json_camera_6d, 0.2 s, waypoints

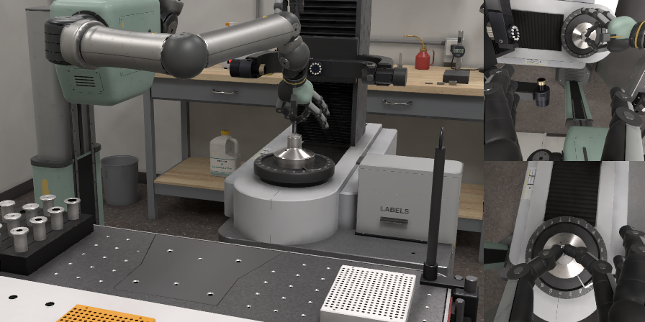R 147 -118 1850, 9 60 79, 99 4 -14, 0, tips 0 -11 145, 23 79 144, 0 5 147, -23 79 144. L 119 -412 1869, 0 96 28, -33 27 -90, 126, tips 0 76 145, 23 -74 147, 0 -74 147, -23 -74 147. Camera 597, 0 -96 -28
{"right": {"position": [0.147, -0.118, 1.850], "rotation": [0.119, -0.797, 0.592, 0.989, 0.041, -0.143], "gripper": 0.000, "thumb": [0.000, -0.011, 0.145], "index": [0.023, 0.079, 0.144], "middle": [0.000, 0.005, 0.147], "ring": [-0.023, 0.079, 0.144]}, "left": {"position": [0.119, -0.412, 1.869], "rotation": [0.943, 0.094, -0.318, -0.332, 0.267, -0.905], "gripper": 0.126, "thumb": [0.000, 0.076, 0.145], "index": [0.023, -0.074, 0.147], "middle": [0.000, -0.074, 0.147], "ring": [-0.023, -0.074, 0.147]}}

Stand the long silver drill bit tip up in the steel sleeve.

{"right": {"position": [0.146, -0.115, 1.848], "rotation": [0.119, -0.797, 0.592, 0.989, 0.042, -0.142], "gripper": 0.000, "thumb": [0.000, -0.006, 0.143], "index": [0.023, 0.080, 0.144], "middle": [0.000, -0.005, 0.142], "ring": [-0.023, 0.080, 0.144]}, "left": {"position": [0.119, -0.412, 1.869], "rotation": [0.943, 0.093, -0.318, -0.331, 0.267, -0.905], "gripper": 0.126, "thumb": [0.000, 0.076, 0.145], "index": [0.023, -0.074, 0.147], "middle": [0.000, -0.074, 0.147], "ring": [-0.023, -0.074, 0.147]}}
